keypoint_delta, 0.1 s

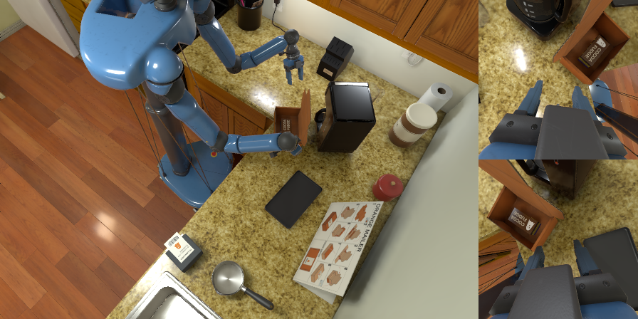R 282 1279 701, 31 88 37, 64 10 -76, 59. L 321 1272 1104, 21 88 -43, -88 -2 -47, 60. Base. Camera 1458, 2 90 44, 100 -2 0

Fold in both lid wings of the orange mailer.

R515496488484504497502497514 L500500500 B500500500
